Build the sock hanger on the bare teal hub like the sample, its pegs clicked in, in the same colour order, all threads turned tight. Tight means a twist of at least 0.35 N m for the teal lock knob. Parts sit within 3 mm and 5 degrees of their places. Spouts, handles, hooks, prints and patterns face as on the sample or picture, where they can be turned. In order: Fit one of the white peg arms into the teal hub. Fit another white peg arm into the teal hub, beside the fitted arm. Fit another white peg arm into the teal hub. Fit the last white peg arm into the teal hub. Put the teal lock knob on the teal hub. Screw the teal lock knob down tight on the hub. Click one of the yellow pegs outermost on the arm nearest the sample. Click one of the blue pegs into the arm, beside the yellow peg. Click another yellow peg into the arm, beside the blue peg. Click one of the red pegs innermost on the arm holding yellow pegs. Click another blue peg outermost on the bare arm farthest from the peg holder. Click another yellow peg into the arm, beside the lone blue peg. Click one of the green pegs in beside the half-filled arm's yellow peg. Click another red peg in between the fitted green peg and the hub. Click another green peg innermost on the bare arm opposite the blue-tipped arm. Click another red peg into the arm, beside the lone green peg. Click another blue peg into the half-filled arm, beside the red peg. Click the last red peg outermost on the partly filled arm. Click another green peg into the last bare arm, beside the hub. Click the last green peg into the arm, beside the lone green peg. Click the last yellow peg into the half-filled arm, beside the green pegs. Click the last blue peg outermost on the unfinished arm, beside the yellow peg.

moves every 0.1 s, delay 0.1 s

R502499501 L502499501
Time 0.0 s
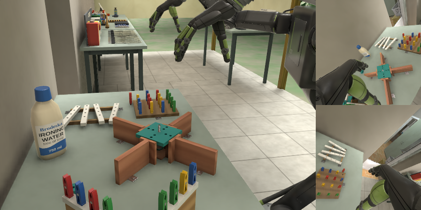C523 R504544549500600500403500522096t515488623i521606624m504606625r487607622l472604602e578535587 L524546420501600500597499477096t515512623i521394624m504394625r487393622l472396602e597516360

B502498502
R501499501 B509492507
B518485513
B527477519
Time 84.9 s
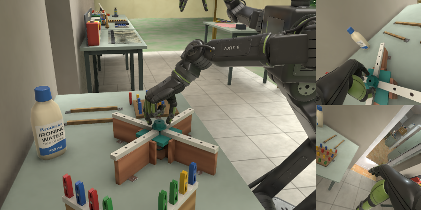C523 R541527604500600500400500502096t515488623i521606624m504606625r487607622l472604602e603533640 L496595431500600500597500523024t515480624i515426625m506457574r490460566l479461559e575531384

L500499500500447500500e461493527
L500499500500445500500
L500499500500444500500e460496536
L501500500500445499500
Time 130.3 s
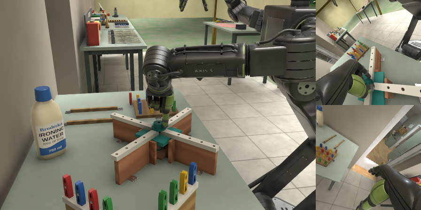C523 R541527604500600500400500502096t515488623i521606624m504606625r487607622l472604602e604532640 L501595431500600500491500400018t515476624i515430625m506457572r490459563l478461558e566539389

Li500495500m500500502r500500502
Lt500502500m500500502r500500502l501500501
hold
Lr500500502
L501499500
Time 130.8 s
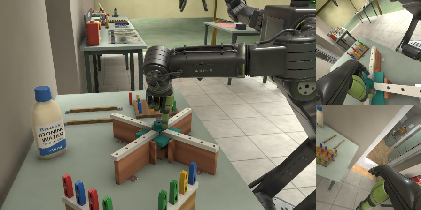C523 R541527604500600500400500502096t515488623i521606624m504606625r487607622l472604602e604532640 L501595431500600500491500400026t515482625i515425625m506457574r490459565l479461560e566539389

L496498500
L491498500
L489499501
L490499501
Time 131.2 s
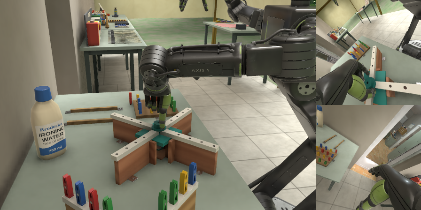C523 R541527604500600500400500502096t515488623i521606624m504606625r487607622l472604602e604532640 L497595431500600500491500400026t515482625i515425625m506457574r490459566l479461560e563539392

L495499500
hold
L501499499
hold
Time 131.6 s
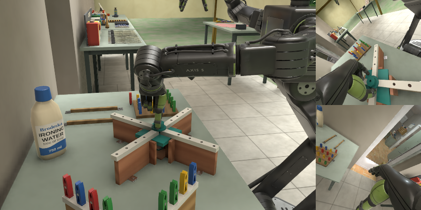C523 R541527604500600500400500502096t515488623i521606624m504606625r487607622l472604602e604532640 L496595431500600500491500400026t515482625i515425625m506457574r490459566l479461560e562539393

L501500500500499501500t501499500
Re499500499 L500503500500497500500t501490499i501508499m500500499r500500499l500500499e502497499
L500505499500495500500t500495500i499504500m500499500r500501500l500500499
L501503499500496500500t500495500i500504500l501500500
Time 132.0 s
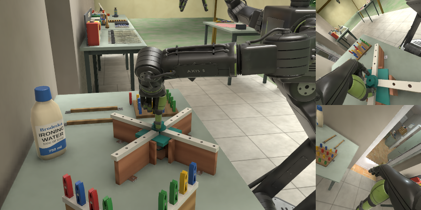C523 R541527605500600500400500502096t515488623i521606624m504606625r487607622l472604602e604532640 L495596431500600500495500400018t515476624i516430625m506457574r490460566l479461559e563538392

Lt499497500i499503500l500500501
Lt500496500i500504500
Lt500496500i500499500r500499500
Lt500499500i500501500
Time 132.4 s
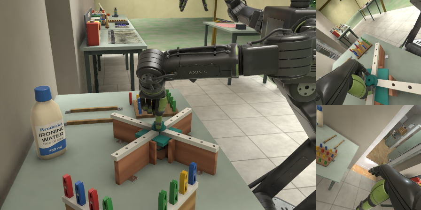C523 R541527604500600500400500502096t515488623i521606624m504606625r487607622l472604602e604532640 L496596431500600500497500400015t515473625i515430625m506456574r490460566l478461560e563539392

Lt501483495i502517495m500500498r500499498l501500498
Lt504467486i505533487m500500497r500500497
Lt506458478i508542479m500500497r500500497l501500497
L501499500500504500500t505459479i507541479m500500497r500500497l501500497
L501499500500509500500m500500497r500500497
L500499501499512500500m500500497r500500497l500500498
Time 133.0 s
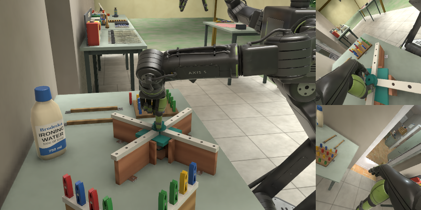C523 R541527604500600500400500502096t515488623i521606624m504606625r487607622l472604602e604532640 L496597431500600501493501400011t516470624i515432625m507456570r490460562l479461556e562539393

L500499501499514500500m500500497r500500497l500500498
L500499501500516500500
L500499501500516500500m500500497r500499497l500499498
L501499501500516500500
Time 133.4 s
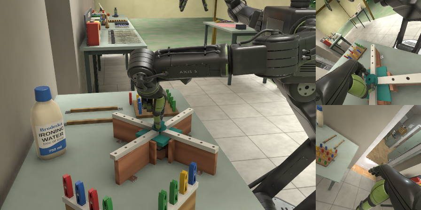C523 R541527604500600500400500502096t515488623i521606624m504606625r487607622l472604602e604532640 L495597431500600501472501404011t521469624i515432625m507456567r490460559l479461554e556540398

L502499501499515500500t497461480i508542479m500500497r500499498l500499498
L502499501499514500500
L502499500500511500500
L503499500500507500500t492461480i508542478m500499499r500499499l500499499
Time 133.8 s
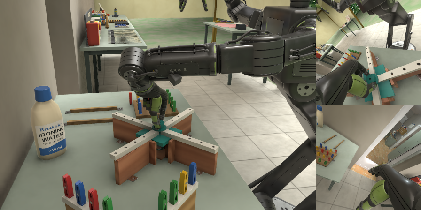C523 R541527604500600500400500502096t515488623i521606624m504606625r487607622l472604602e604532640 L495597432500600501453500412010t525469623i515432625m507456563r490459557l478459552e552540403

hold
Lt489462480r500499499
hold
L503499500499499500500t495469487i506534486
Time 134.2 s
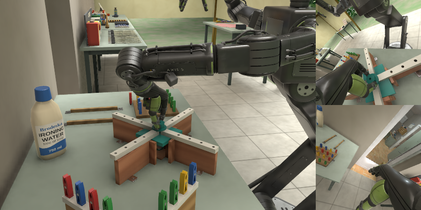C523 R541527604500600500400500502096t515488623i521606624m504606625r487607622l472604602e604532640 L495597432500600501450501413010t526469623i515432625m507455563r490458556l478458551e552540403

L504499499499490500500t496489497i502512497e508496490
L505499499500481500500t500501500i500499500e514496482
L505499499500486499500t500502500i500496500
Lt502503499i500494500
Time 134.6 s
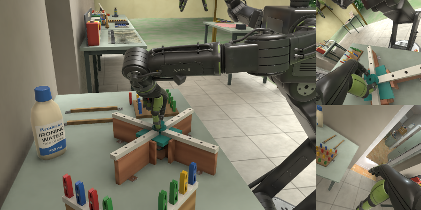C523 R541527604500600500400500502096t515488623i521606624m504606625r487607622l472604602e605532640 L496596431500600500467500406015t525472624i514430625m507455563r490458556l478458551e556539398

L502499499500499500500t496510500i500491500m500501505r500501504l500501504
Lt492510500i500495500m500501506l500501503
Lt492506501i501500501m500500506r500501507l501502506
L501498500t495501500m500500506r500501505
